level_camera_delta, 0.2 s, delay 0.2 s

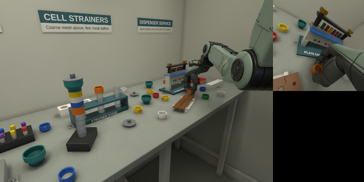R 307 289 824, 0 100 0, -17 0 99, 29, tips 20 33 148, 31 81 150, 8 81 150, -14 49 77. Base. Camera 320, -1 33 94, 100 3 0

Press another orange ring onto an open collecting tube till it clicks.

R471433470500501500483t506549476i496472490m499474488r500500496
